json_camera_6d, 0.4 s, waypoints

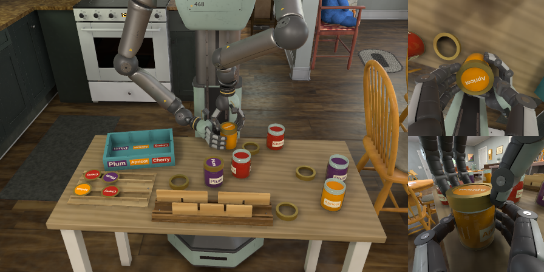R 99 8 1551, 80 39 -46, -59 45 -66, 64, tips 0 -43 145, 23 38 147, 0 38 146, -23 39 146. L 97 -41 1520, 6 83 56, -98 14 -11, 64, tips 0 39 144, 23 -36 146, 0 -43 147, -23 -35 146. Base. Camera 1703, -2 -84 -55
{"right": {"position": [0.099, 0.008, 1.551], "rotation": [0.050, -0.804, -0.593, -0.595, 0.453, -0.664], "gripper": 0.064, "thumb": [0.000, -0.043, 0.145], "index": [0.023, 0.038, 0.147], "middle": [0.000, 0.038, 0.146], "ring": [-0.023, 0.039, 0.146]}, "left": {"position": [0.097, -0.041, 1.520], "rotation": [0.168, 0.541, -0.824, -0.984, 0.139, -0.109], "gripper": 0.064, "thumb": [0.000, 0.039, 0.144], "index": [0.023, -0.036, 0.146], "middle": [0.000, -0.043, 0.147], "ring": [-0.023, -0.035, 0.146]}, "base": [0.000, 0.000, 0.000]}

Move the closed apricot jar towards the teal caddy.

{"right": {"position": [0.099, 0.007, 1.552], "rotation": [0.048, -0.805, -0.591, -0.593, 0.453, -0.666], "gripper": 0.049, "thumb": [0.000, -0.006, 0.134], "index": [0.023, 0.015, 0.142], "middle": [0.000, 0.016, 0.142], "ring": [-0.023, 0.017, 0.142]}, "left": {"position": [0.099, -0.041, 1.521], "rotation": [-0.454, 0.499, -0.738, -0.889, -0.204, 0.409], "gripper": 0.050, "thumb": [0.000, 0.003, 0.132], "index": [0.023, -0.016, 0.142], "middle": [0.000, -0.018, 0.143], "ring": [-0.023, -0.016, 0.142]}, "base": [0.000, 0.000, 0.000]}
